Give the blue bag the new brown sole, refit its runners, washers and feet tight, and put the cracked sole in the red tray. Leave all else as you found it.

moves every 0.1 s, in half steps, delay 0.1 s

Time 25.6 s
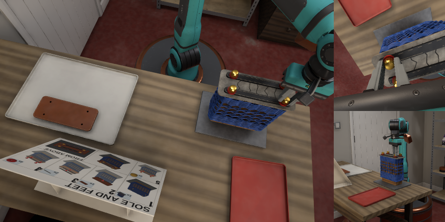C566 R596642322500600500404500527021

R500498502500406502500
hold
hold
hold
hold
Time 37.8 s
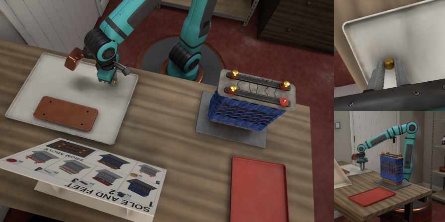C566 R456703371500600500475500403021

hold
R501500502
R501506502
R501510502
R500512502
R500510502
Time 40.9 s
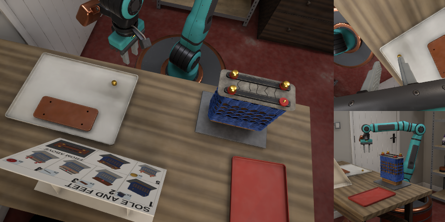C566 R481651365499600500442499418036

R628442468500524498500
R630450467500524498500
R632458467499524498500
R634464466499524498500
R637472464499524496500
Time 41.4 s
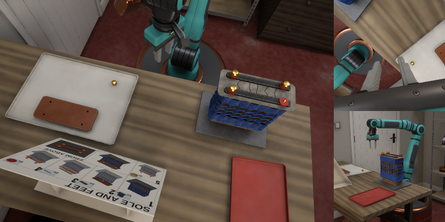C566 R509640358498600500428499430036

R639480463499524496500
R639484463499524496500
R639488465500524498500
R639492465500522498500
R637496464500522498500
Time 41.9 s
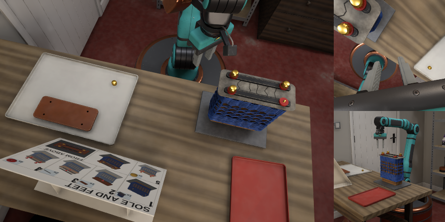C566 R538636351499600500417499445036

R626500468499520496500
R603508475499518496500
R572512483499512496500
R541508492
R517504496
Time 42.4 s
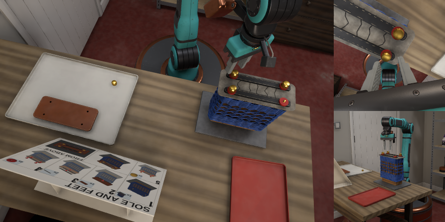C566 R560637345499600500410499456036

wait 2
R500500502500500500500
hold
R500504502
R500516500
R500524500
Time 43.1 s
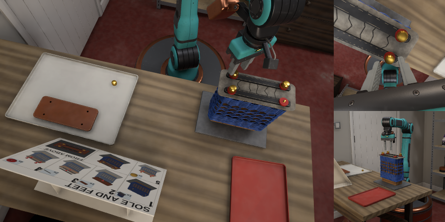C566 R561637345500600500410500456036

R500528502
R500522502
R500514502
hold
hold
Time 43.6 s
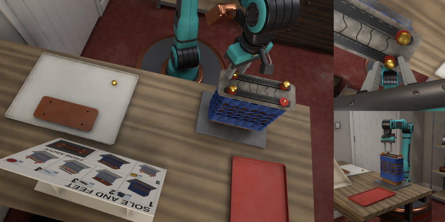C566 R561642344500600500410500456036

hold
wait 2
R501498502500454500464
R501498502500406500500
R500498502500372500500
R500498502500362500500
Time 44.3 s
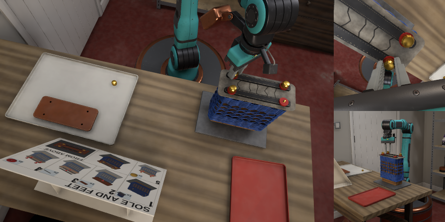C566 R561643344500600500422500438021

R500498502500360500500
R500498502500360500500
R500498502500360500500
R500498502500360500500
R500498502500360500500
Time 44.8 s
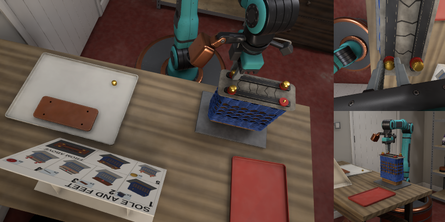C566 R561643345500600500514500401021

R500498502500360500500
R500498502500360498500
R500498500500360498500
R500498500500360498500
R500498500499360498500
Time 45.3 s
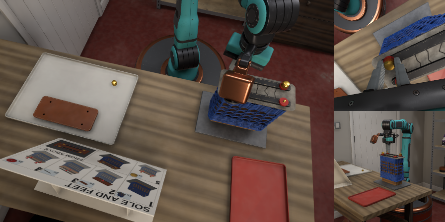C566 R561643345500600501593501463021

R500498500499360498500
R500498500499360498500
R502498500499360498500
R502498500500360498500
R502498500500360498500
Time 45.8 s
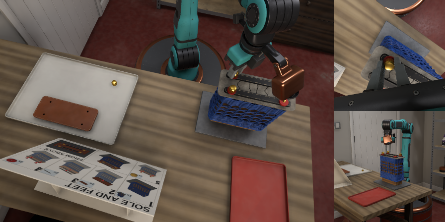C566 R561643345499600500579501562021

R502498500500360498500
R502498500500360498500
R502496500502360499500
R501496502502360499500
R501496502502360500500
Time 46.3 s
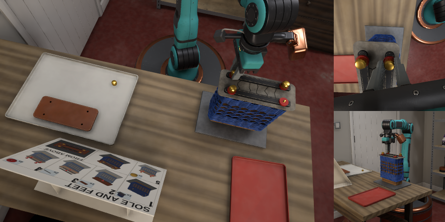C566 R561642345500600499486501599021

R501498502502360500500
R501498502502362500500
R501498502500362500500
R501498502500368500500
R501498502500406500500
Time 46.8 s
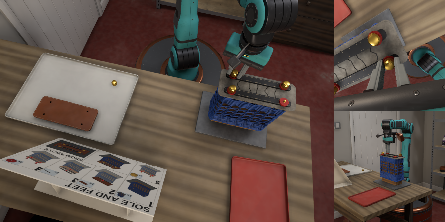C566 R561642344500600500412500547021

R501498502500450500500
hold
hold
hold
hold
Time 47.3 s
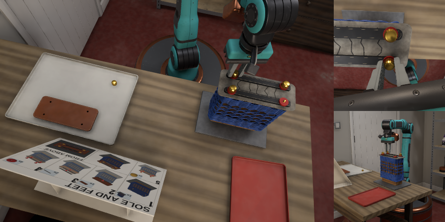C566 R561642344500600500400500497021

R501498502500548500510
R501498502500594500500
R501498502500628500500
R500498502500638500500
R500498502500640500500
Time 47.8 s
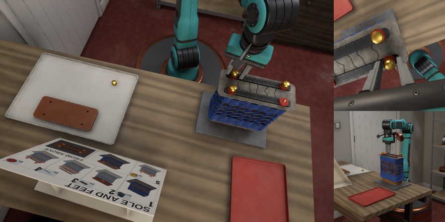C566 R561642345500600500412500548031

R500498502500640500500
R500498502500640500500
R500498502500640500500
R499498504498640500500
R499498504498640500500
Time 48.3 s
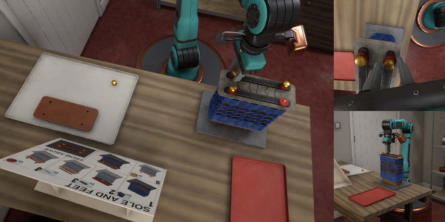C566 R561642344499600501497499600031

R499498504498640500500
R500498502498640500500
R501498502498640500500
R501498502498640500500
R501498502500640500500
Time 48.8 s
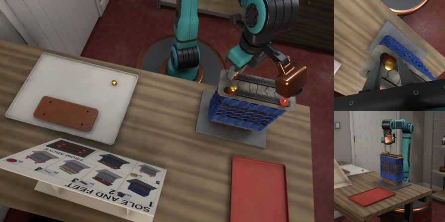C566 R561642345500600500585500552031

R500498502500640500500
R500498502500640502500
R500498502500638502500
R500498502500638502500
R500498502500640500500
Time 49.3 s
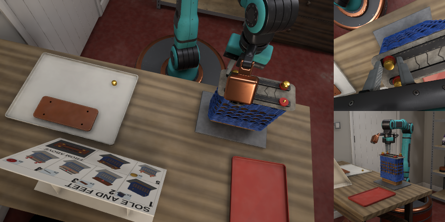C566 R561642345500600500592500462031

R500498502500640500500
R501498502500640500500
R501498502502640500500
R501498502502640500500
R500498500502640500500
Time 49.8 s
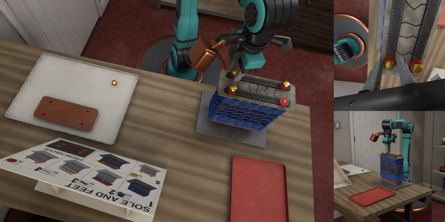C566 R561642345501600500513500401031

R500498500501640502500
R500498502500640500500
R500498502500632500500
R499498504500592500500
R500498502502548500500
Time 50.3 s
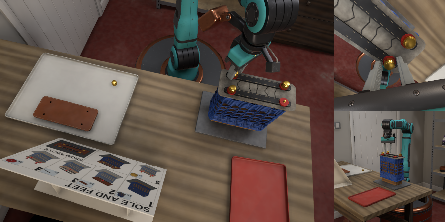C566 R561642345500600500416500445031

hold
hold
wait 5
R499498504
hold
hold
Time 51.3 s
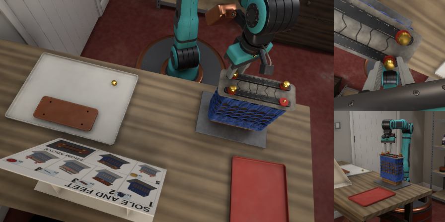C566 R561642345500600501410500456031

R500498502498454500469
R500498502498408500500
R500498502500372500500
R500498502500362500500
R500498502500360500500
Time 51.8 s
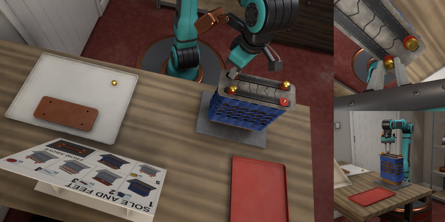C566 R561642345500600500428500430021

R501498502500360500500
R501498502500360500500
R501498502500360500500
R501498502500360500500
R501498502500360500500
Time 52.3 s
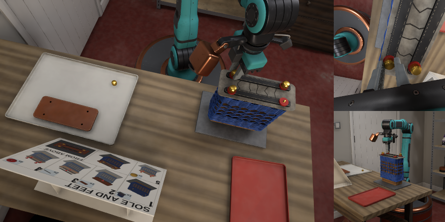C566 R561642345500600500534500406021

R501498504500360500500
R499498504500360500500
R499498504500360500500
R499498504500360500500
R499498504500360500500
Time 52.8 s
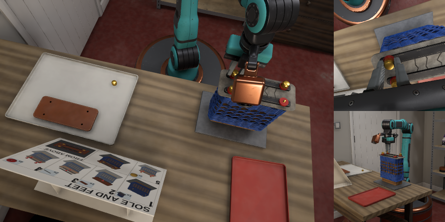C566 R561642344500600500596500473021

R499498504500360500500
R499498504500360500500
R499498504502360500500
R499498504502360500500
R499498504502360500500
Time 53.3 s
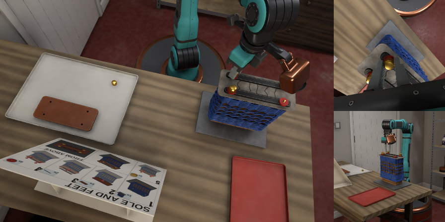C566 R561642345500600499564500577021

R499498504502360500500
R499498504502360500500
R499498504502360500500
R499498504502360500500
R500498502502360500500
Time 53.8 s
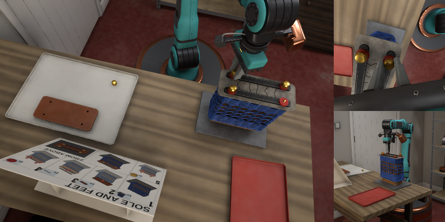C566 R561642345500600500466500594021

R500498502502362500500
R500498502500362500500
R500498502500368500500
R500498502500406502500
R500498502500450502500
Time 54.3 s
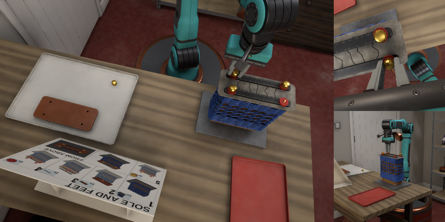C566 R561642345501600500402501519021

hold
hold
hold
hold
R500498502500546500510
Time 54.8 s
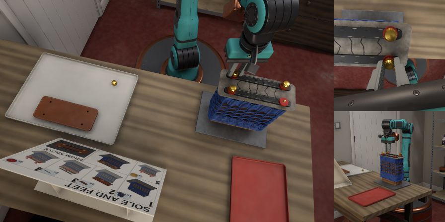C566 R561642345500600500400500497021

R500498502500594500500
R500498502500628500500
R500498502500638500500
R500498502500640500500
R500498502500640500500
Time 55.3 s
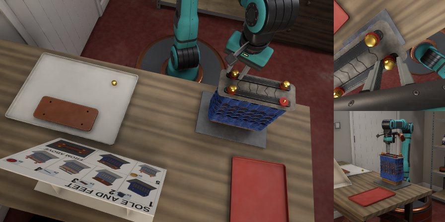C566 R561642345500600500424500565031

R500498502500640500500
R500498502500640500500
R500498502498640500500
R501498502498640500500
R501498504498640500500
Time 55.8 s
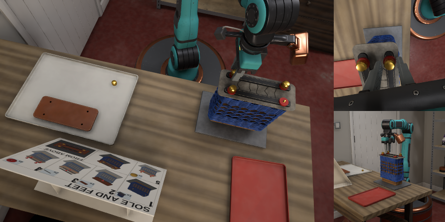C566 R561642345500600501518500598031

R501498504500640500500
R500498502500640500500
R500498502500640502500
R500498502500640502500
R500498502500640502500
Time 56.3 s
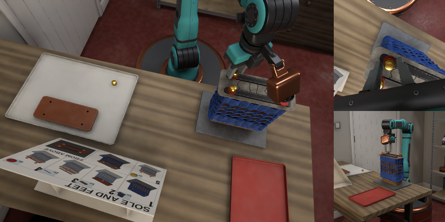C566 R561642345500600501594500533031

R500498502498640501500
R500498502498638501500
R501498502500638502500
R501498502500640500500
R501500502500640500500
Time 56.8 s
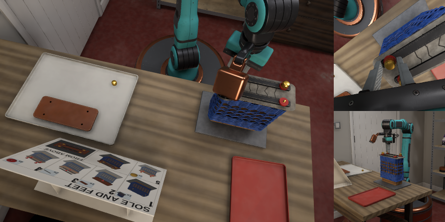C566 R561642345500600500576500435031

R500498502500640500500
R500498502500640500500
R500498502502640500500
R500498502502640500500
R500498502502640500500
